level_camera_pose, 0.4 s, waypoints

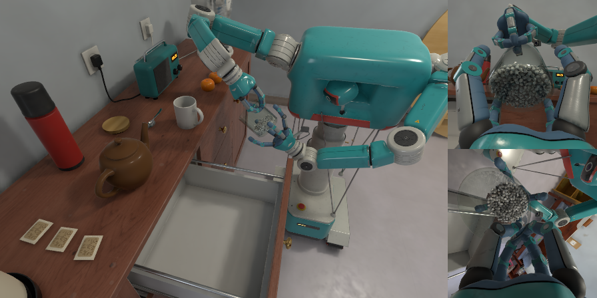R 110 429 675, 65 75 -8, 65 -61 -46, 0, tips 0 -10 123, 8 0 118, 0 0 119, -8 0 117. L 126 501 687, -77 -60 22, 62 -61 50, 122, tips 0 68 123, 68 0 123, 0 -68 123, -68 0 123. Camera 770, -1 67 74, 100 2 0
R527607419565575492565439454000t500500500i500500500m500500500r500500500 L532625422423440522562439550122t500500500i500500500m500500500r500500500

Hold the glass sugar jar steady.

Rt499526480i480500485m502477479r518500487 L530624423423440523561440551121t500497500i497500500m500503500r503500500
